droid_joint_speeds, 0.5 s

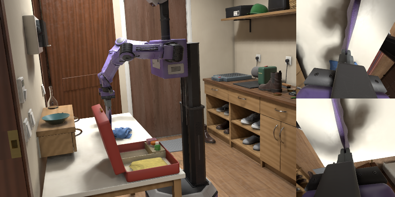R joints 111 42 36 105 -67 -57 -23, 468 -246 134, -1 0 -100, 100 -1 -1, 5. L joints 99 -8 50 74 -48 -64 -2, 469 -73 135, 0 0 -100, -100 0 0, 5. Torso joints 807. Base. Camera 677 2078 619, -22 -96 -20, -97 24 -7

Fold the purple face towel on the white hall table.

[0.05, 0.07, -0.11, 0.21, -0.37, 0.17, 0.21, 0.95, 0.09, -0.05, -0.10, 0.23, -0.19, 0.23, 0.20, 0.95, 0.001, 0.000, 0.000, 0.000]
